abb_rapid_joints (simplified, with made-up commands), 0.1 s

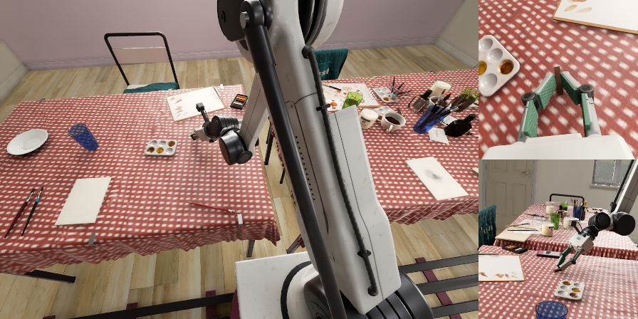R joints -19 46 163 25 46 -33, 689 301 30, 56 51 -65, 67 -74 0, 9. Torso joints 253. Camera 53 191 670, 59 -8 -80, -13 -99 0
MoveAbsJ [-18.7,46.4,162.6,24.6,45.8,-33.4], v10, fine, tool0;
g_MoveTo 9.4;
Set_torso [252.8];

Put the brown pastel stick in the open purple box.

MoveAbsJ [-14.0,43.6,156.2,29.7,50.5,-41.8], v300, fine, tool0;
g_MoveTo 7.0;
